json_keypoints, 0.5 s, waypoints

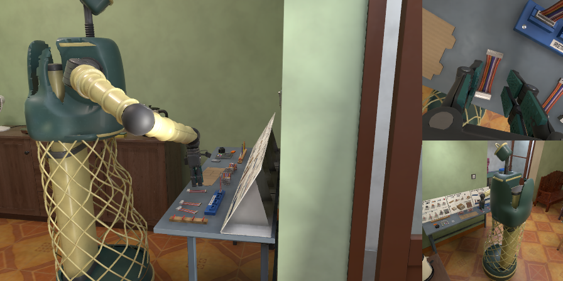R 579 -157 58, 10 -2 -99, -1 -100 2, 42. Base. Camera 745 -1822 675, -5 97 -24, 100 5 -2
{"arm": {"points": [566.4, -155.0, 177.3, 579.1, -125.8, 57.4, 578.7, -188.1, 58.4]}, "base": [0.0, 0.0, 0.000]}

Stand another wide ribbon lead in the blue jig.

{"arm": {"points": [575.5, -153.3, 175.9, 574.5, -122.0, 56.0, 574.9, -184.3, 55.9]}, "base": [0.1, 0.0, 0.000]}
